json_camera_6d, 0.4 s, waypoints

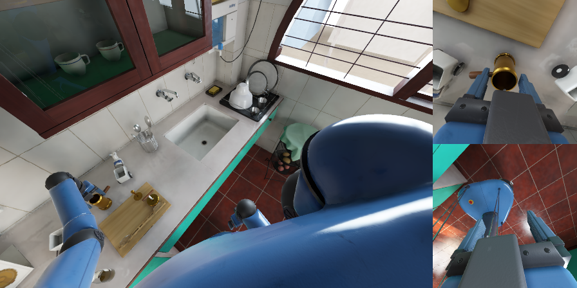R 116 386 774, 0 60 80, 88 -39 29, 94. L -612 280 783, 0 60 80, -51 69 -52, 66. Base. Camera 1703, 0 -60 -80
{"right": {"position": [0.116, 0.386, 0.774], "rotation": [-0.481, -0.699, 0.529, 0.877, -0.386, 0.286], "gripper": 0.094}, "left": {"position": [-0.612, 0.280, 0.783], "rotation": [0.860, 0.406, -0.309, -0.510, 0.689, -0.515], "gripper": 0.066}, "base": [0.000, 0.000, 0.000]}

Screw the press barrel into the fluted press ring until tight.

{"right": {"position": [0.116, 0.386, 0.774], "rotation": [-0.481, -0.699, 0.529, 0.877, -0.386, 0.286], "gripper": 0.094}, "left": {"position": [-0.612, 0.278, 0.780], "rotation": [0.989, 0.113, -0.091, -0.144, 0.792, -0.593], "gripper": 0.066}, "base": [0.000, 0.000, 0.000]}
